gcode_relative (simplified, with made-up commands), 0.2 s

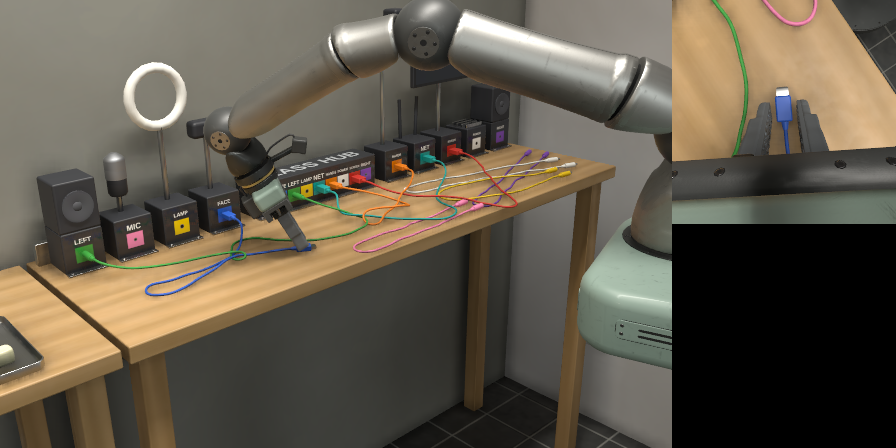R 627 104 22, -35 -32 -88, -68 73 0, 24. Camera -73 1084 497, 50 -79 -35, -85 -53 -3

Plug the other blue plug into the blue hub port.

G91 G1 X0.0 Y-0.4 Z-4.3
